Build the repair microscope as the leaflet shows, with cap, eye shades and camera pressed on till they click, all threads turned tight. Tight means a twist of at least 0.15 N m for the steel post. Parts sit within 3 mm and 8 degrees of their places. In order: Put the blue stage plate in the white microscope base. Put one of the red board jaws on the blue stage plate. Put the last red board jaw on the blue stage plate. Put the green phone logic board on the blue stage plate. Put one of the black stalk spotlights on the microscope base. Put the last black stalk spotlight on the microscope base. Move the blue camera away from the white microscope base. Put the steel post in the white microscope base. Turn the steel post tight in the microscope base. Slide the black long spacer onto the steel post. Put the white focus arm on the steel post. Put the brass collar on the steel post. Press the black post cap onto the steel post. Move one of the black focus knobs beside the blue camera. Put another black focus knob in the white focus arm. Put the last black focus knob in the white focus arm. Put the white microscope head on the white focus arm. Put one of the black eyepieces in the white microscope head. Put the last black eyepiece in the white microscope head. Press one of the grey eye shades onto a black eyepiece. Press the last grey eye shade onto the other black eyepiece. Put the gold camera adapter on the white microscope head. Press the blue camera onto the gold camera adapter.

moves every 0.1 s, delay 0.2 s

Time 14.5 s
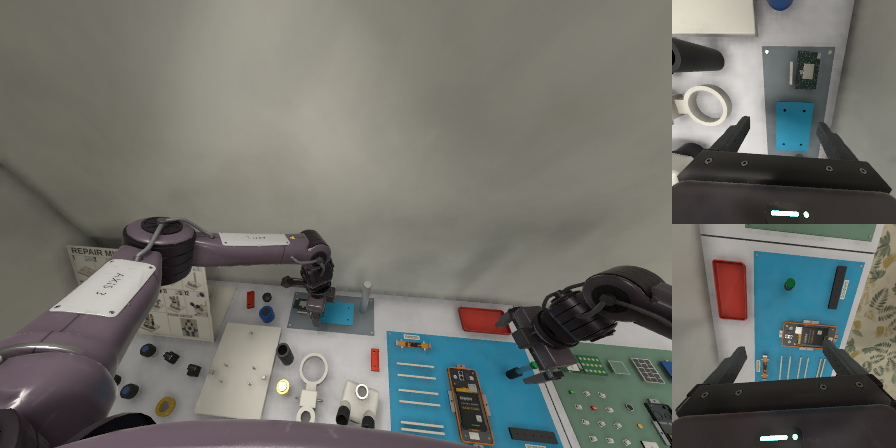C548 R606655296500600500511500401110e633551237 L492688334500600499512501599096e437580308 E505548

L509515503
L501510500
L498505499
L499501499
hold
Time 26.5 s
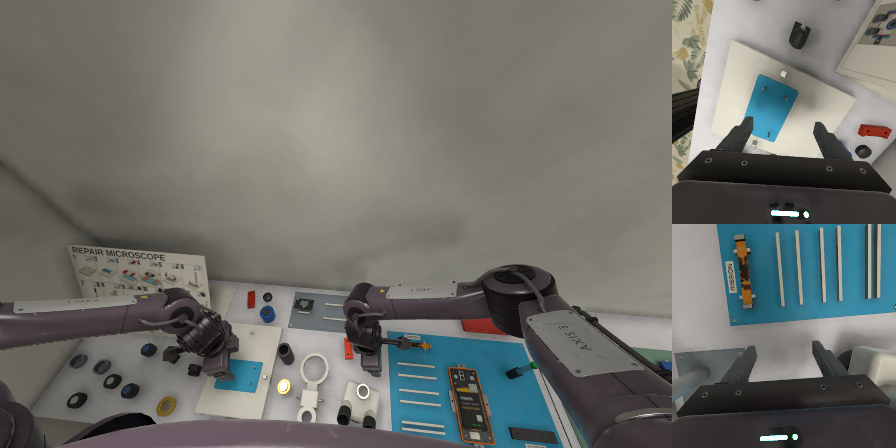C548 R532696302526597498494500400080e574587296 L428684299500600500461500592087e380564270 E505548

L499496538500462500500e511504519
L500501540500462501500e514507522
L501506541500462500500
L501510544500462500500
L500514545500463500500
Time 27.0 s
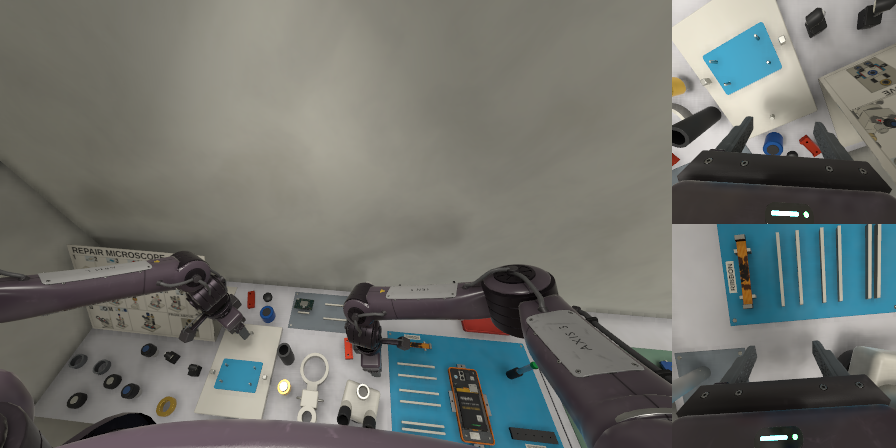C548 R532696302526597498494500400080e574587296 L426683321500600500410500543087e385567279 E505548

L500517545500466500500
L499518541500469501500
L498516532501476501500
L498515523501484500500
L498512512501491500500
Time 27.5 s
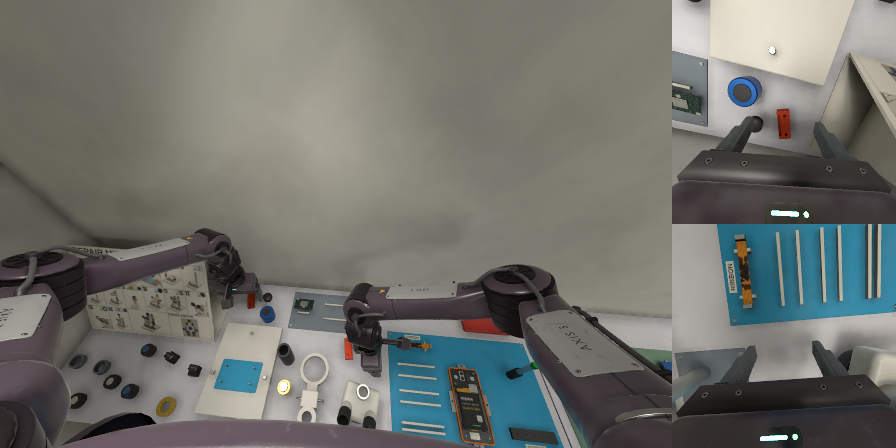C548 R532696301526597498494500400080e574587295 L425692343500600499401500483087e399577290 E505548

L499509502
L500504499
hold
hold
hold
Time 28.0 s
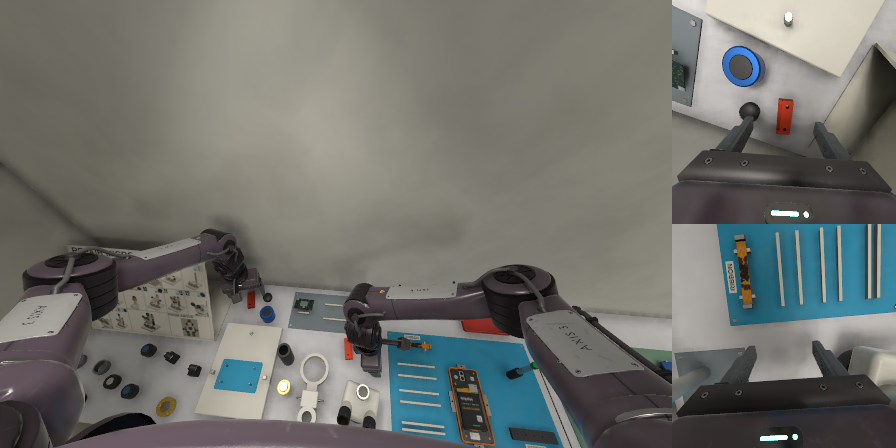C548 R532696301526597498494500400080e574587295 L424697347500600500403500476087e404580292 E505548

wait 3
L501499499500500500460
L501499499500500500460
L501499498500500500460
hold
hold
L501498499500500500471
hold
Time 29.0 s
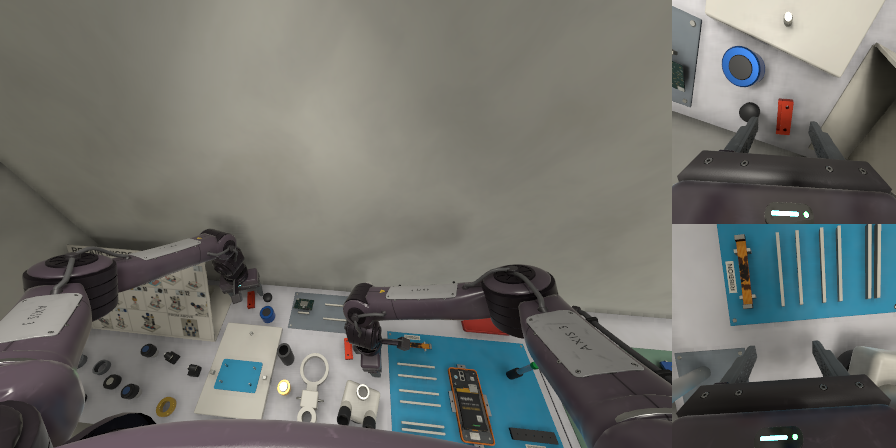C548 R532696301526597498494500400080e574587296 L424697347500600500403500476051e404580292 E505548

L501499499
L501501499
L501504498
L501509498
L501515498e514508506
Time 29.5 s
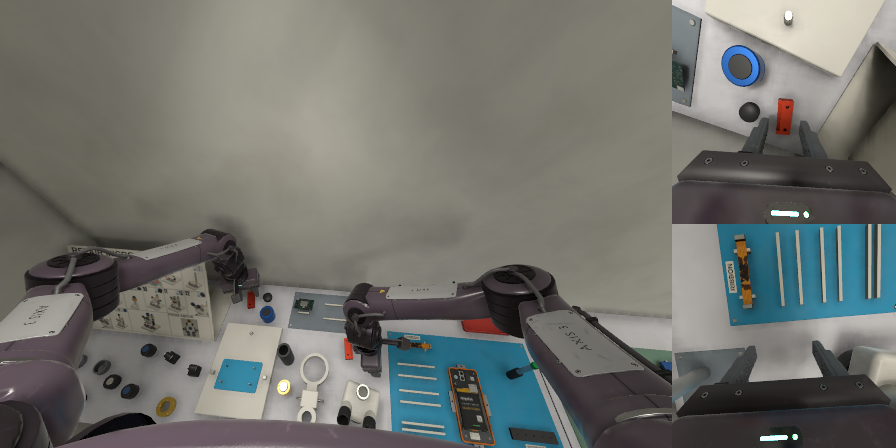C548 R532696301526597498494500400080e574587296 L424698347501600500403500476044e404581292 E505548

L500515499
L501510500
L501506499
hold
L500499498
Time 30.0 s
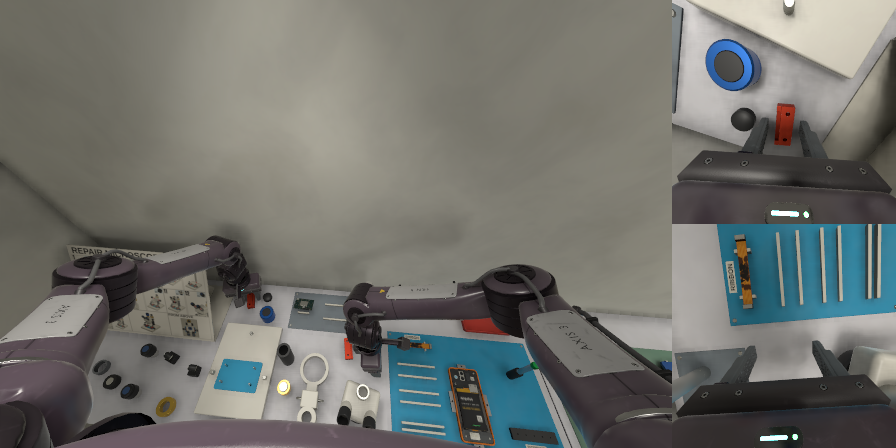C548 R532696301526597498494500400080e574587295 L424705347501600500403500476044e409584294 E505548

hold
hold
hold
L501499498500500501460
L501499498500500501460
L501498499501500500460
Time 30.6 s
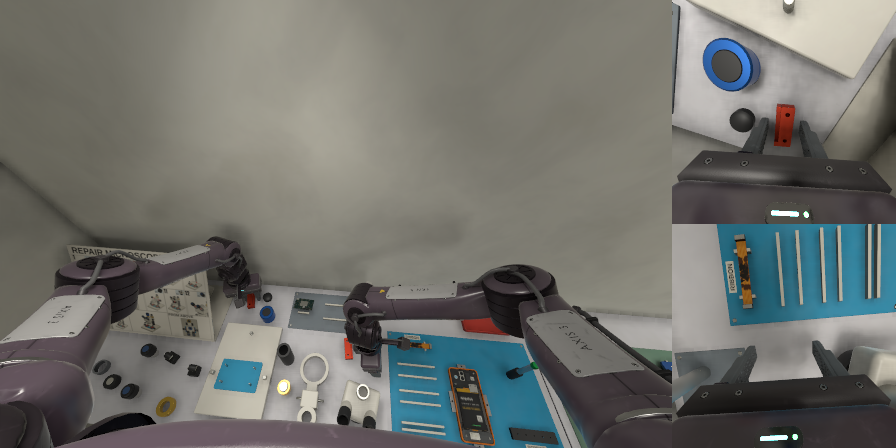C548 R532696301526597498494500400080e574587296 L424705347500600500403500476044e409584294 E505548

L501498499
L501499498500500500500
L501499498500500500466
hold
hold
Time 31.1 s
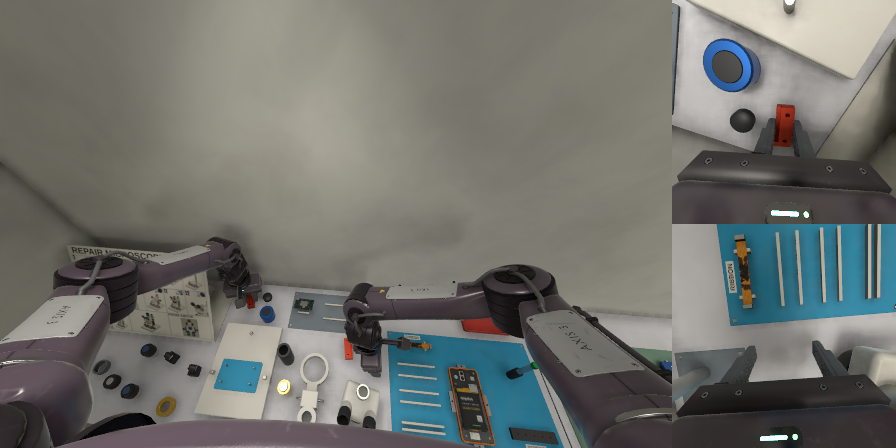C548 R532696301526597498494500400080e574587296 L424705347500600500403500476023e409584294 E505548

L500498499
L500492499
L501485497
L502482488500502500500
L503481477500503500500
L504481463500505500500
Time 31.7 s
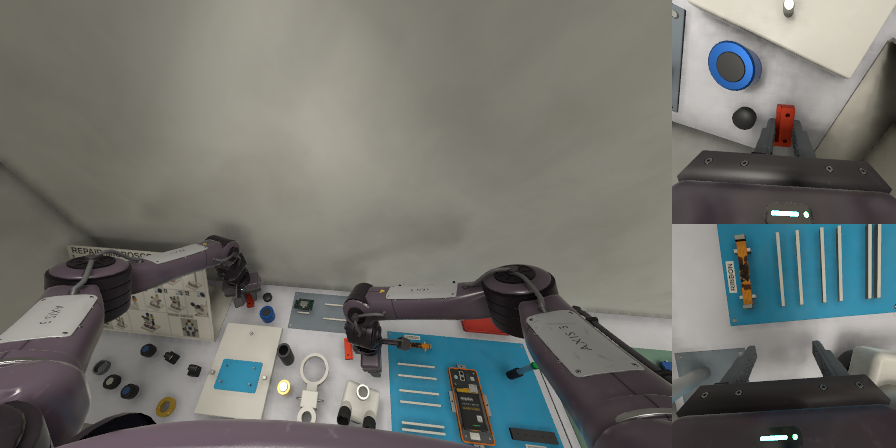C548 R532696301526597498494500400080e574587295 L424701346500600500403500476023e404581292 E505548

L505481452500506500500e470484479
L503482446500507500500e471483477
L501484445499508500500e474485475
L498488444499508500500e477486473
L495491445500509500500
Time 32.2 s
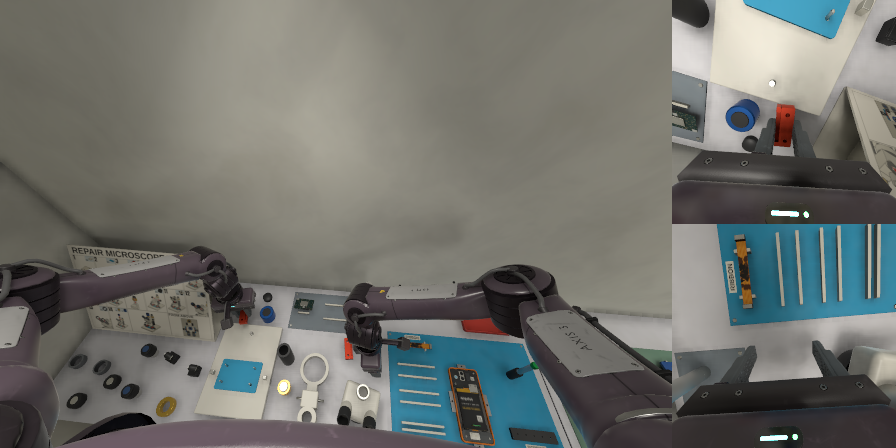C548 R532696301526597498494500400080e574587296 L426691323500600501401500487023e387572278 E505548

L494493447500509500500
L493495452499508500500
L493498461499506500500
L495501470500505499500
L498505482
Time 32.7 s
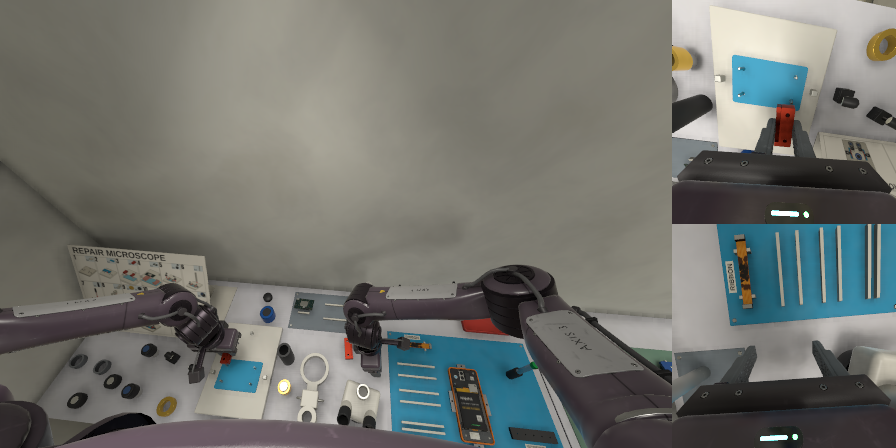C548 R532697302526597498494500400080e574588296 L423688296500600500400500503023e378566264 E505548

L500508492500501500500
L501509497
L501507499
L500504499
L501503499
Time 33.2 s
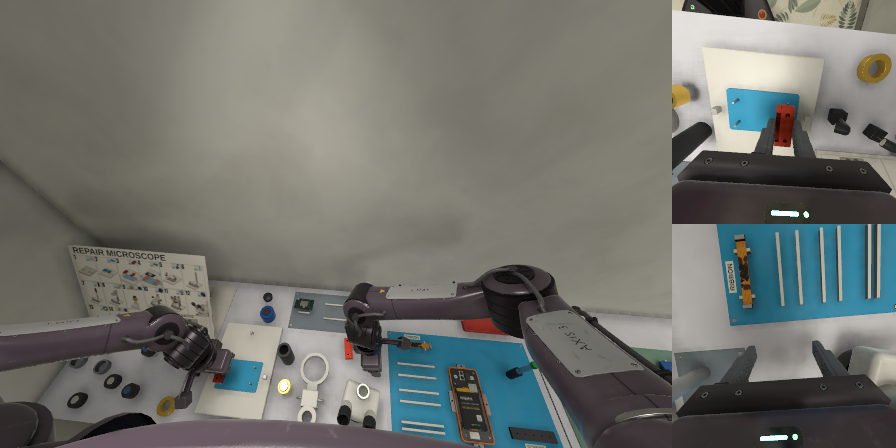C548 R532697302526597498494500400080e574588296 L422692289500600500400500506023e378567263 E505548

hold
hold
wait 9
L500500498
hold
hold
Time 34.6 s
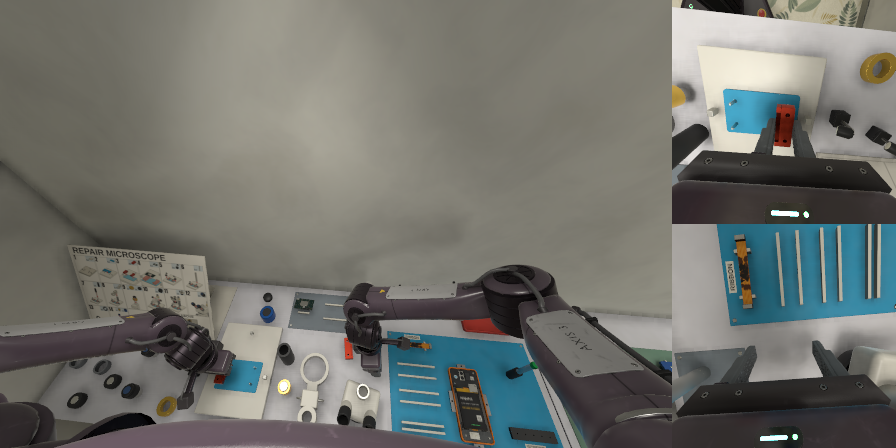C548 R532697302526597498494500400080e574588296 L422693289500600500400500506023e378567263 E505548

L501499499
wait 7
L501500499
L501501499
L500503499
L500504499
L501504499
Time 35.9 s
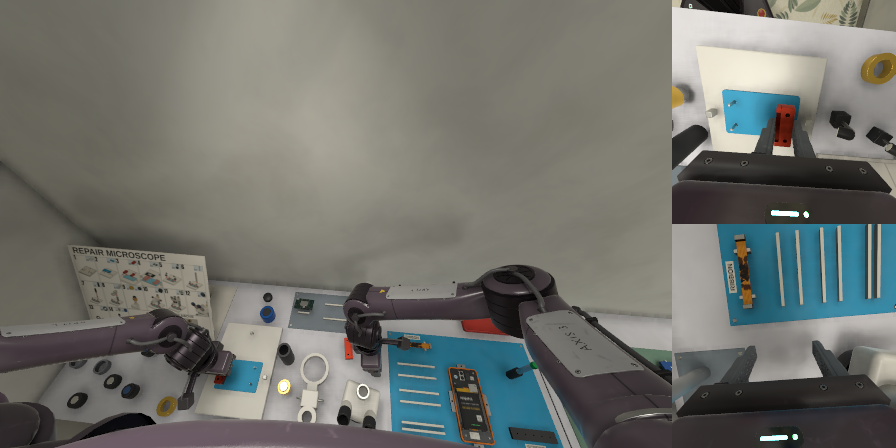C548 R532697302526597498494500400080e574588296 L422694289500600500400500506023e378568263 E505548

L501504499
L501504499
L501504499
L501503499
L501503499
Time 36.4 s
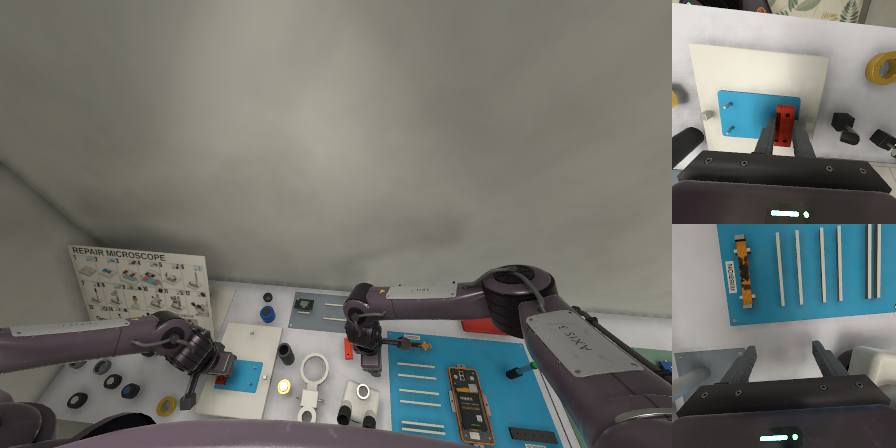C548 R532697302526597498494500400080e574588296 L422697289500600500400500506023e379570264 E505548

L501504499
L501504499
L500503499501501500500
hold
L501499499
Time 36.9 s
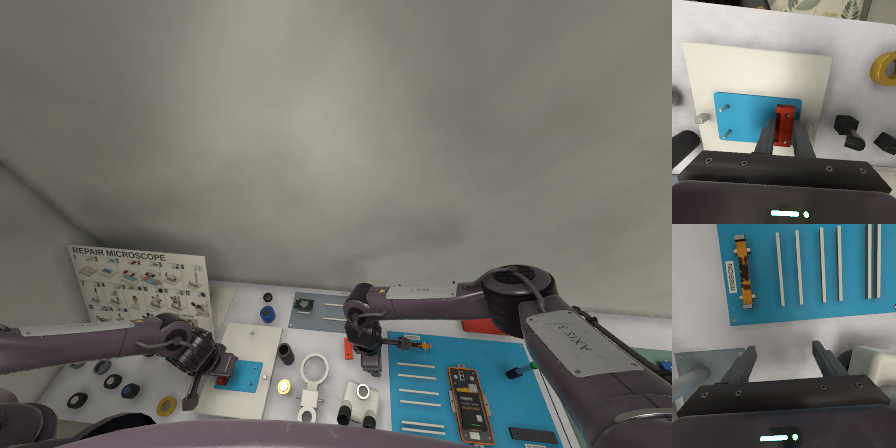C548 R532697302526597498494500400080e574588296 L422699289500600500400500507023e380571265 E505548

L501499499
hold
hold
hold
hold
L501499499500500500512
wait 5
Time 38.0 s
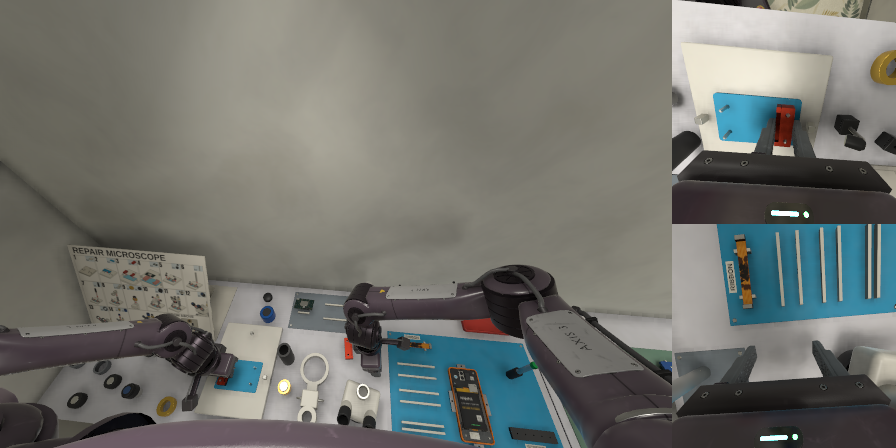C548 R532697302526597498494500400080e574588296 L422699289500600500400500507033e380571265 E505548

R502499499500499500500 L500498499
R506496499500497500500 L500493499
R513493498500493501500 L501487499
R523492497500486501500 L501483499
R533490497500480501500 L502482499
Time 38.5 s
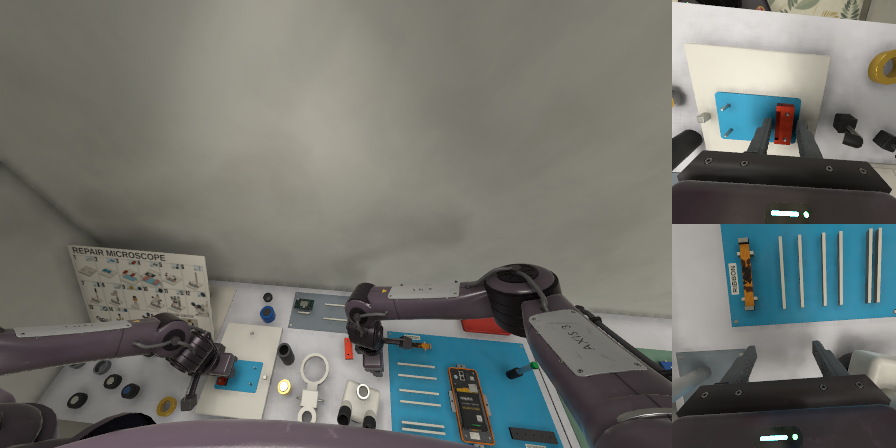C548 R535695302526597500499500400080e578586296 L422697289500600500400500507035e379569264 E505548

R543487497500475501500 L502485502
R548486496500472501500 L504488510
R546486495500472500500 L508489524
R540488496500475500500e541479479 L511489534
R532490497501480499500e537488474 L511490532
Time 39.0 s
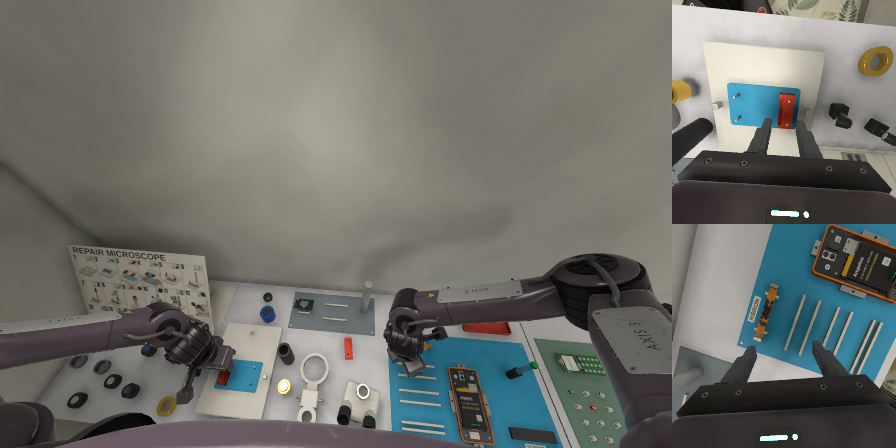C547 R556688301522597511544500410080e599573293 L423689295500600501400500507035e378567264 E505548

R525493497501485499500e528493476 L509492525
R516495497500490499500e518496483 L506495516
R509496498500494499500e510498489 L503497508
L501499503
hold
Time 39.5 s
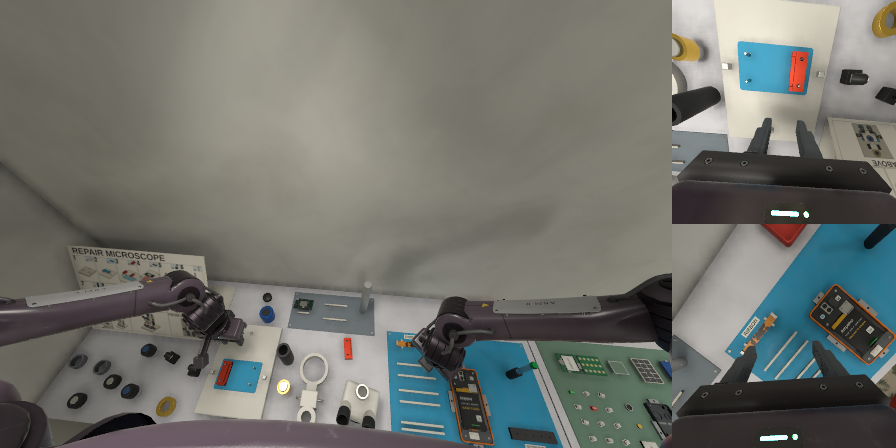C548 R568685300520597517566500425080e613569282 L427685308500600500400500507035e381569270 E505548

hold
hold
R501500499
hold
L500500498
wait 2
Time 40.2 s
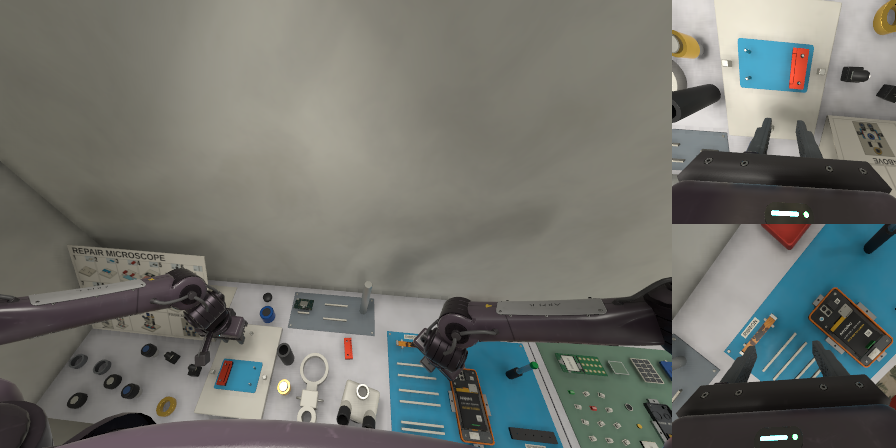C548 R568685300520597517566500425080e613569281 L427686308500600500400500507035e381569271 E505548

hold
B500504500
B500512500
B500523500
L497501499500500500500 B500533500
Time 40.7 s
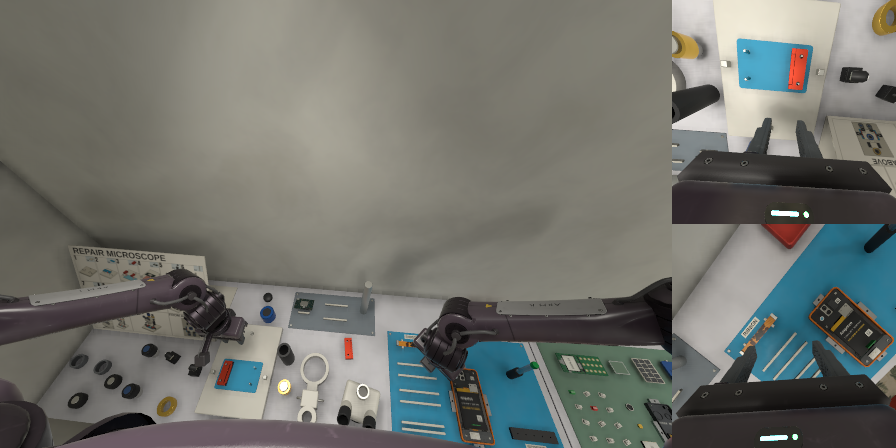C548 R567685300519597517566500425080e612569281 L426685308500600500400500507035e380569270 E505548

B500542500
R496498499500500500500 B500549500
R498499499 B500553500
L500499499 B500555500
B500554500
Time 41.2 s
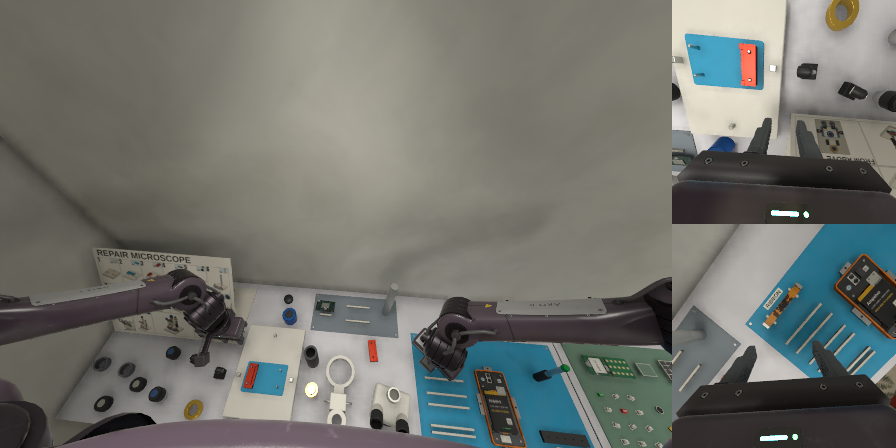C548 R568685300519597517566500425080e617569281 L427686307500600500400500507035e385569270 E505548

B500552500
B500547500
B500541500
B500533500
B500524500
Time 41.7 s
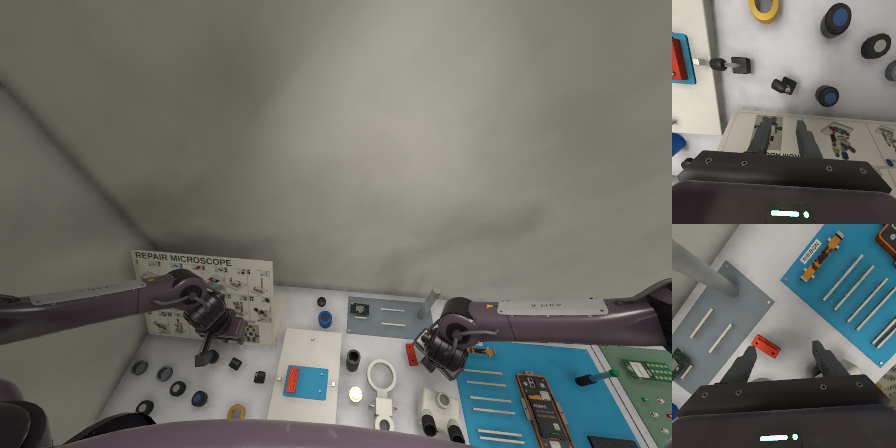C548 R569685300520597517566500425080e615569281 L428686307500600500400500507035e383569271 E505548

B500513500
hold
hold
hold
hold
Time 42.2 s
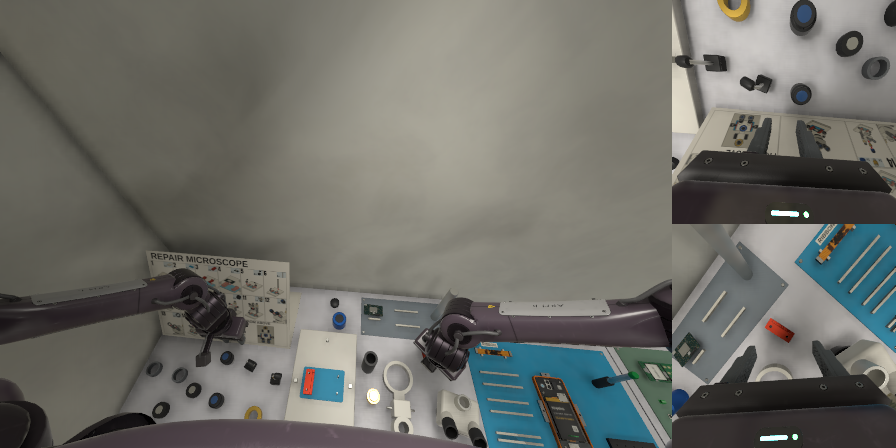C548 R569685300519597517566500425080e615569281 L428686308500600500400500507035e382569271 E505548

hold
hold
hold
hold
hold
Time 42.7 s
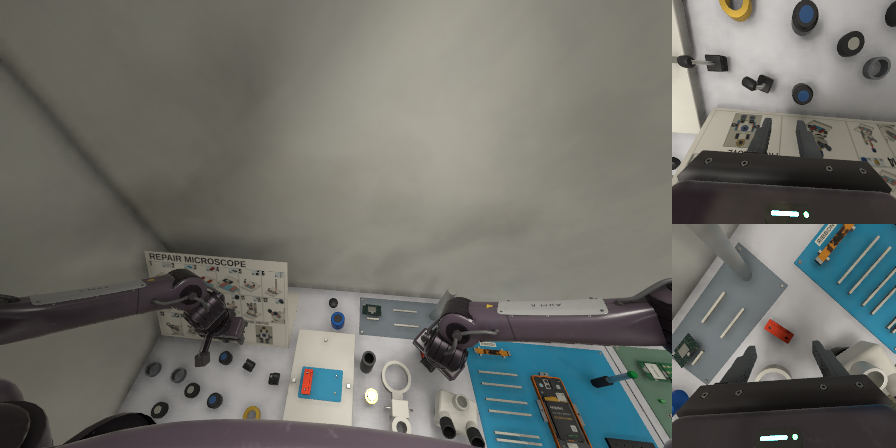C548 R568685300519597517566500425080e614569281 L427686308500600500400500507035e382569271 E505548

R501499499501503501464
R501498500501507502500
R501500500501514504500
R501502501502520505500
R502503502503526506500
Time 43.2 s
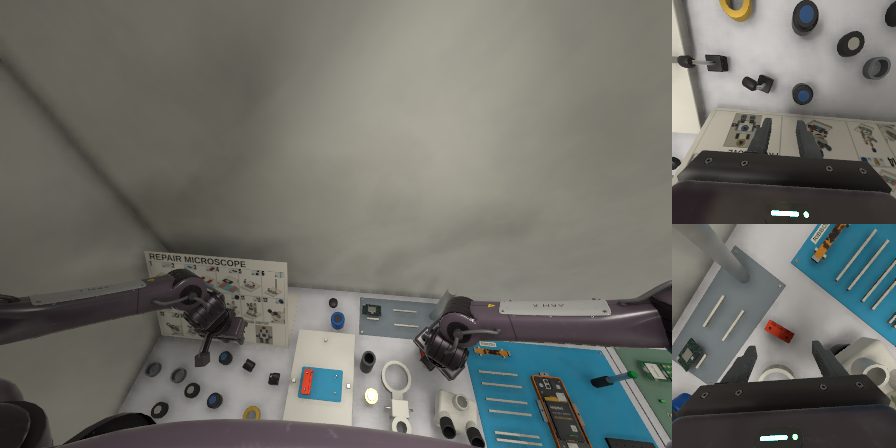C548 R568685300518597515553504415057e615569280 L427686308500600500400500507035e381569271 E505548

R502505502503532507500
R502505502503535508500e503505492
R502504502503535508500e503504493
R502504502502535507500
R502505502502535507500
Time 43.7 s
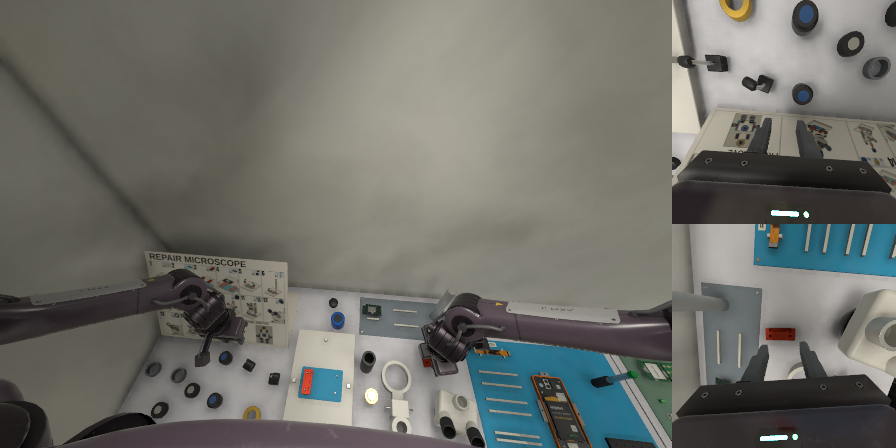C548 R569687302513599511500511401044e617572275 L427686308500600500400500507035e381569271 E505548

R502505502502536506500
R502504502501536506500
R502504503500535506500e499505497
R502505502500535506500e499504498
R501505502500536505500
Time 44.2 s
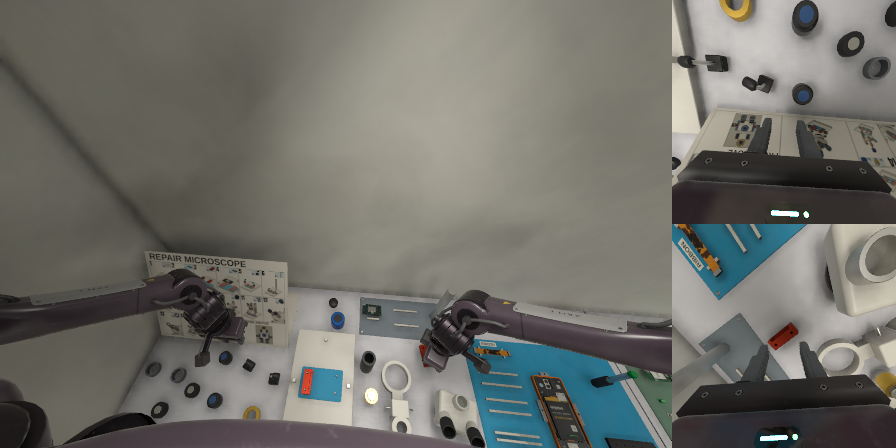C548 R570690304507600506436509424044e619576271 L427686308500600500400500507035e381569271 E505548

R502504502499535504500
R502503502499532504500
R502504501499529503500
R501506501499523502500
R500508501499517502500
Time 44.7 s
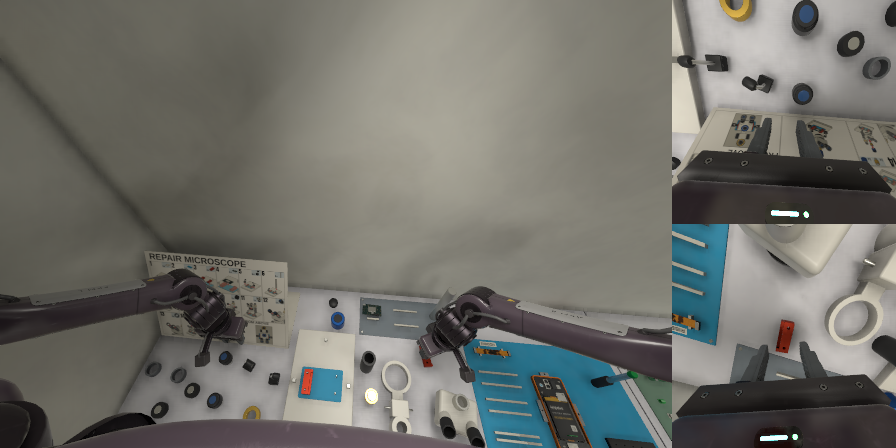C548 R571693305501600501402502481044e619579268 L427686308500600500400500507035e381569271 E505548

R500509500499509501500
R500508499500503500500
R500504499
hold
hold
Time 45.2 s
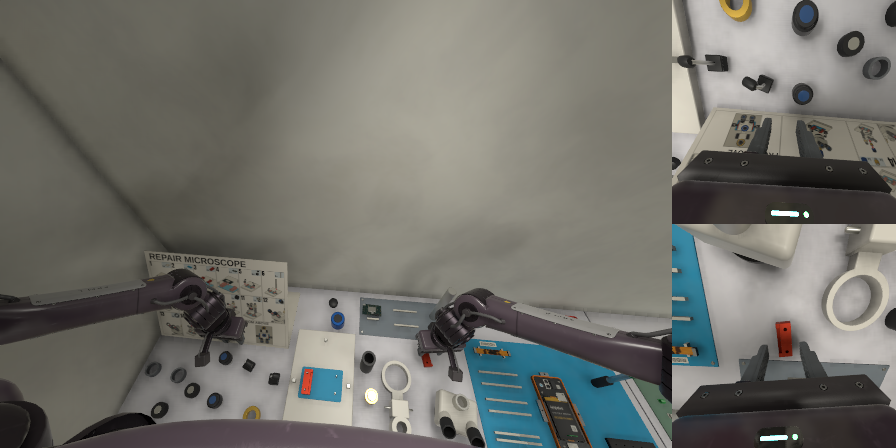C548 R571697306500600500400500493044e617582268 L427686307500600500400500507035e381569271 E505548

R500500499
hold
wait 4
R500501499
hold
hold
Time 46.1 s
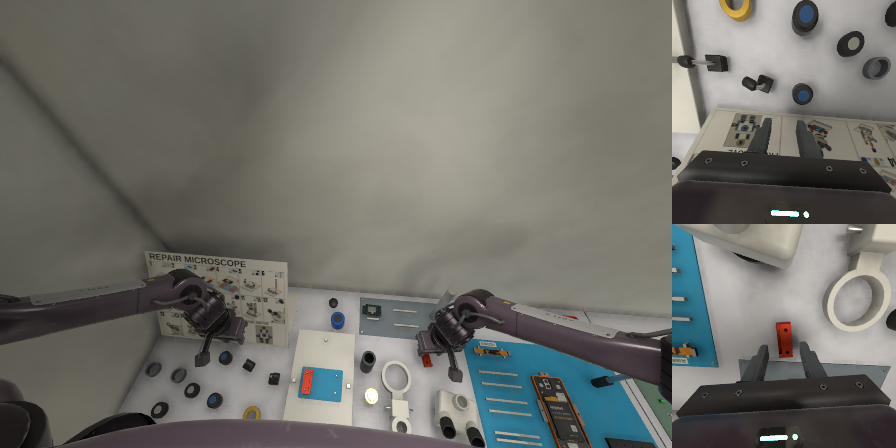C548 R571697306500600500400500493044e617582268 L427686308500600500400500507035e381569271 E505548

hold
R499503499
R499507498500501501500
R500513498
R501516499e492506506
R500514498
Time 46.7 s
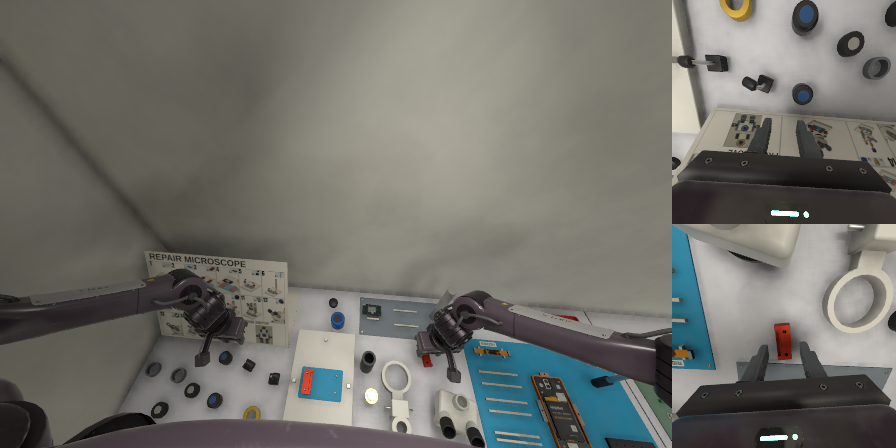C548 R570701306500600500400500494044e616584268 L427686308500600500400500507035e381569271 E505548

R500509499
R500505499
R500501499
hold
hold
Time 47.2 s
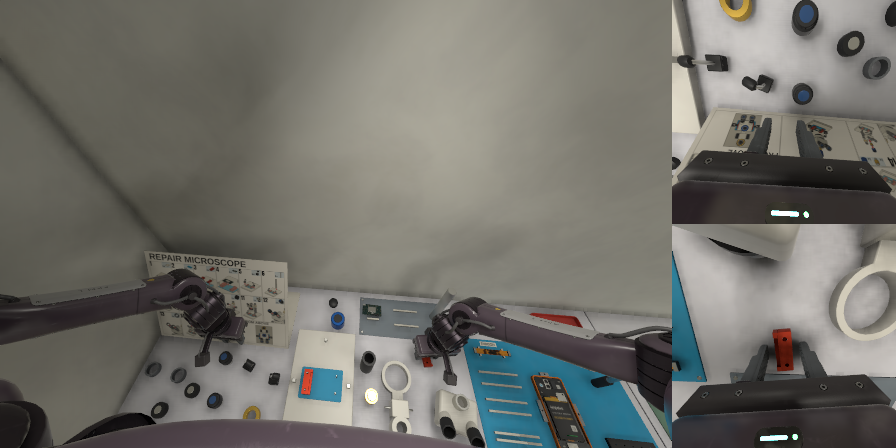C548 R570705306500600500400500494044e614585270 L427686308500600500400500507035e381569271 E505548

R500499499500500500460
R500499499500500500460
R500500499500500500460
hold
R500500499500500500467
R501499499
R501495499
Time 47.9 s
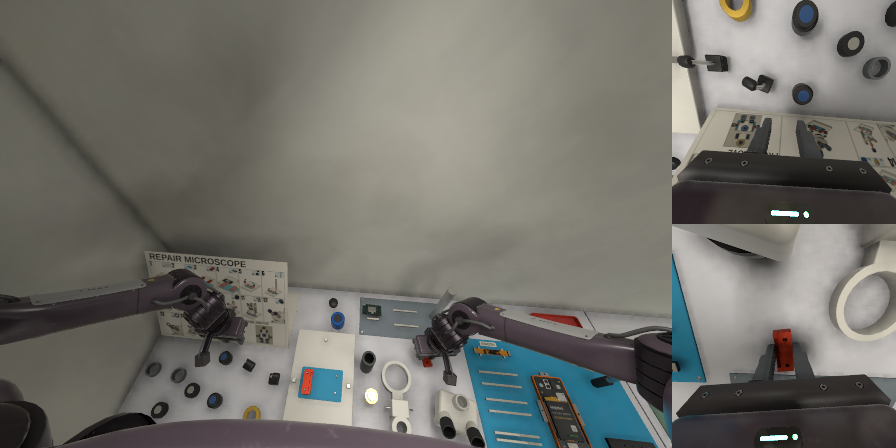C548 R570705305500600500400500494022e614585270 L427686308500600500400500507035e381569271 E505548

R500489499
R496483497500495500500
R488479494500486500500
R481476491500476500500
R474474488500468500500
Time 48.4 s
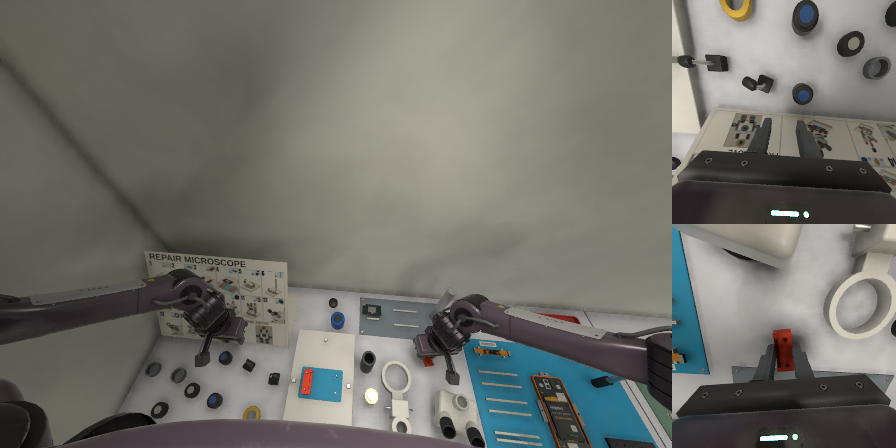C548 R568699304500600500401500484022e616582269 L427686308500600500400500507035e381569271 E505548

R471474486500463500500e496491514
R470475486500462500500e493491517
R471477488500462500500
R471478488500462500500
R472480488500462500500
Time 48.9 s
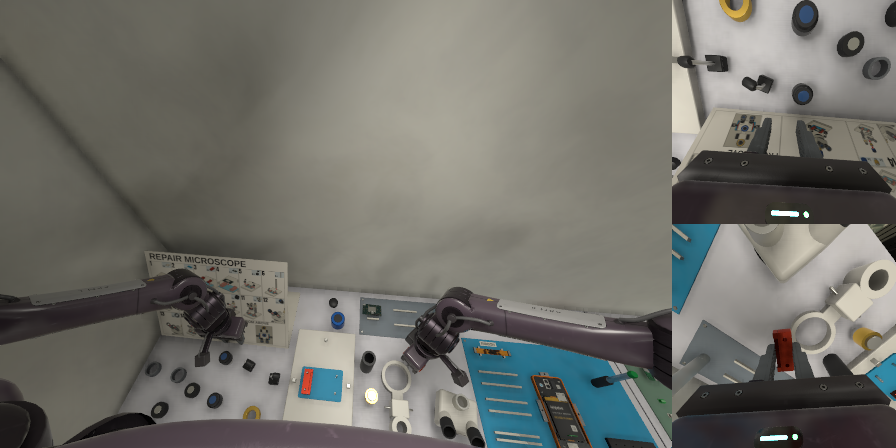C548 R551684297500600500439500420022e614578275 L427686308500600500400500507035e381569271 E505548

R472483489500461500500
R472486489500462500500e480497523
R472488490500462500500e477497524
R471491491500462500500e475499522
R471494491500462500500e473500521
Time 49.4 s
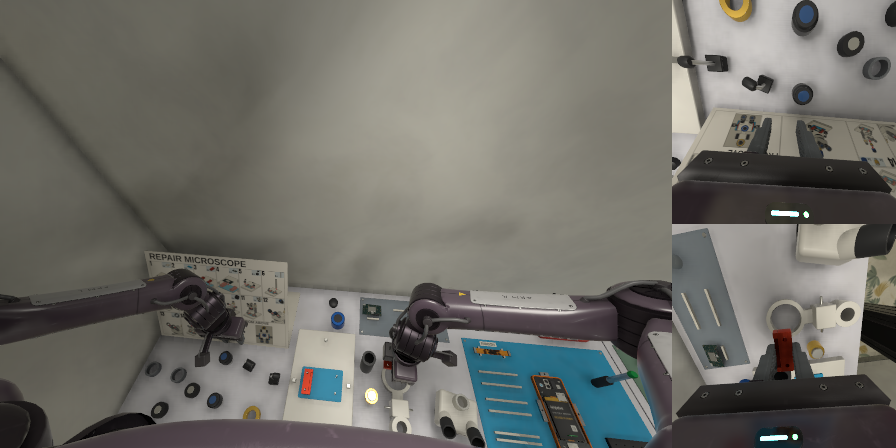C548 R537676292500600500502500400022e605576286 L427686308500600500400500507035e381569271 E505548

R471497492500462500500e471500520
R470501492500462500500e468502519
R469505492500462500500e466503517
R469509493500462501500e464503515
R469513494500463501500
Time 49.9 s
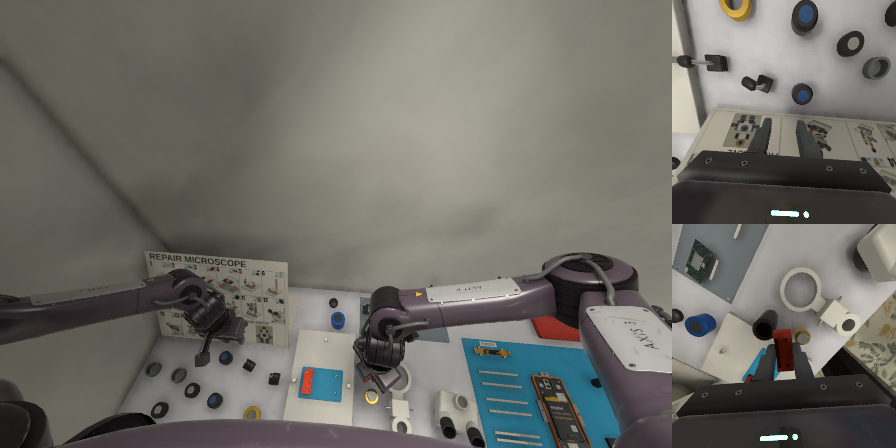C548 R520676287501600500568499427022e588578297 L427686307500600500400500507035e382569271 E505548

R469517494501464500500
R471519495501467500500
R476518496500473501500
R483517497500481501500
R491515497500489500500
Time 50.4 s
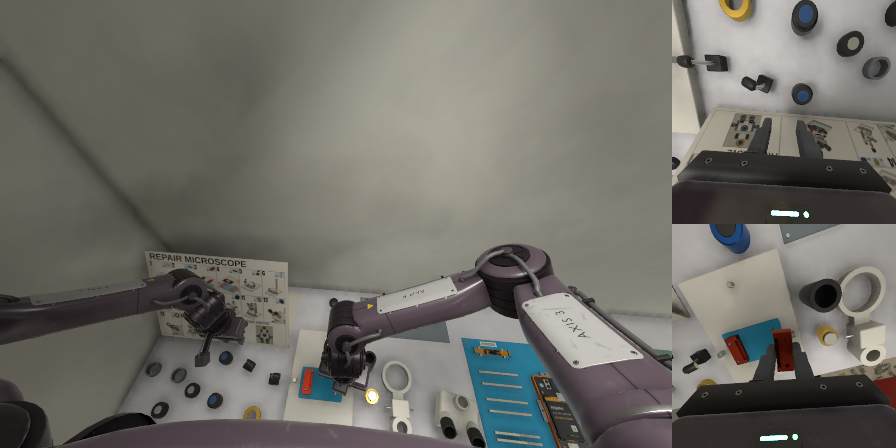C548 R504685284500600500598500483022e568581301 L427686307500600500400500507035e382569271 E505548

R497512498500495500500
R500509499
R501507499
R501505499
R500502499
